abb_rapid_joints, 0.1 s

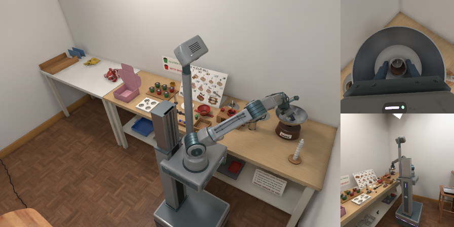R joints -41 57 43 71 -70 43 -121, 427 661 949, 38 40 -83, 72 -69 -1, 50. Torso joints 519. Base. Camera 560 -749 2069, -51 58 -64, 80 59 -10
MoveAbsJ [-41.3,57.4,42.8,70.8,-70.0,43.0,-121.1], vmax, fine, tool0;
g_MoveTo 50.0;
Set_torso [519.1];
Set_base [0.0,0.0,0.0];

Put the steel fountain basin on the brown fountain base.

MoveAbsJ [-42.9,60.3,42.6,65.8,-69.9,43.8,-123.3], vmax, fine, tool0;
g_MoveTo 39.7;
Set_base [-0.1,0.0,0.0];
